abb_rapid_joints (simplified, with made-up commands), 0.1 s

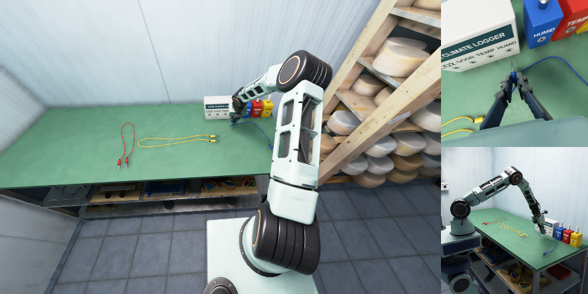R joints 20 56 29 87 -59 24 46, 718 -11 69, 45 -1 -89, -5 -100 -2, 14. Torso joints 406. Base. Head -4 52. Camera -5 130 716, 61 -4 -79, -7 -100 0
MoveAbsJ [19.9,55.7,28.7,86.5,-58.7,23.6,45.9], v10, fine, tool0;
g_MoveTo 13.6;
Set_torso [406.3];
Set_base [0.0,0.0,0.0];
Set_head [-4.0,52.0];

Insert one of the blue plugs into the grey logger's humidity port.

MoveAbsJ [21.7,56.8,30.7,86.0,-58.3,23.4,42.0], v80, fine, tool0;
g_MoveTo 0.0;
Set_base [-0.1,-0.2,0.0];
